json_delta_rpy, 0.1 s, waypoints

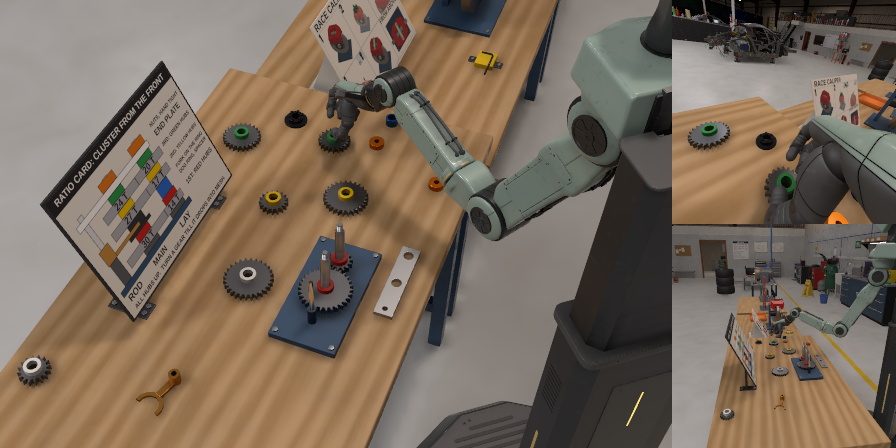R 707 263 65, 5 41 -91, 99 -13 0, 26, tips 22 25 129, 22 88 130, 8 53 89, -13 48 80. Base. Camera -779 705 1464, 64 -19 -75, -29 -96 0

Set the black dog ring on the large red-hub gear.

{"arm": {"position": {"x": -0.2, "y": 0.8, "z": 0.3}, "rotation": {"roll": 0.0, "pitch": -0.1, "yaw": 0.0}, "grip": 0.23, "thumb": {"thumb_x": 0.0, "thumb_y": -0.2, "thumb_z": 0.0}, "index": {"index_x": 0.0, "index_y": 0.1, "index_z": 0.0}, "middle": {"middle_x": 0.0, "middle_y": 0.2, "middle_z": -0.2}, "ring": {"ring_x": 0.0, "ring_y": 0.0, "ring_z": 0.1}}, "base": {"forward": 15.3, "left": -0.7, "turn_left": -5.3}}
